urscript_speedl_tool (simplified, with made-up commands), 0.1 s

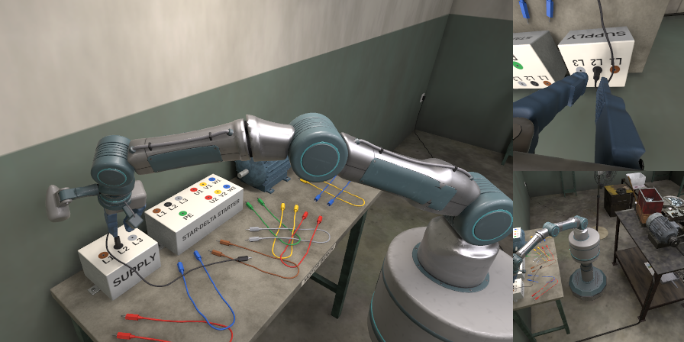R -313 560 641, -25 92 30, -85 -6 -53, 19. Base. Camera 731, 2 52 86, 100 -4 0

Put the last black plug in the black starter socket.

speedl(in_tool([0.092, -0.217, -0.063, 0.24, 0.52, -0.63]), a=5)
rq_move(202)
set_base([0.000, 0.000, 0.00])
